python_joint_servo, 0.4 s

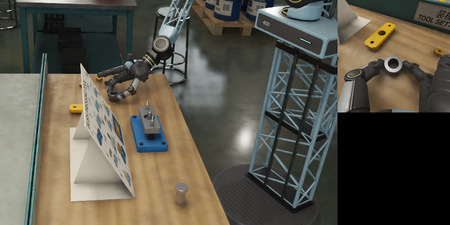R joints 83 87 46 110 -18 -25 23, 681 -352 36, 80 1 -59, 1 -100 1, 46, tips 0 -37 176, 30 121 160, 0 33 178, -30 124 158. Torso joints 703. Camera 1528 1165 928, -52 -70 -49, -83 56 9
arm.servo_j([1.446, 1.517, 0.796, 1.919, -0.320, -0.428, 0.406])
arm.gripper.move(0.046)
arm.move_thumb(0.000, -0.037, 0.176)
arm.move_index(0.030, 0.121, 0.160)
arm.move_middle(0.000, 0.033, 0.178)
arm.move_ring(-0.030, 0.124, 0.158)
torso.move(0.703)

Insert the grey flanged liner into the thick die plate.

arm.servo_j([1.446, 1.500, 0.799, 1.931, -0.311, -0.429, 0.409])
arm.gripper.move(0.028)
arm.move_thumb(0.000, -0.009, 0.167)
arm.move_index(0.030, 0.112, 0.168)
arm.move_middle(0.000, -0.007, 0.162)
arm.move_ring(-0.030, 0.112, 0.168)
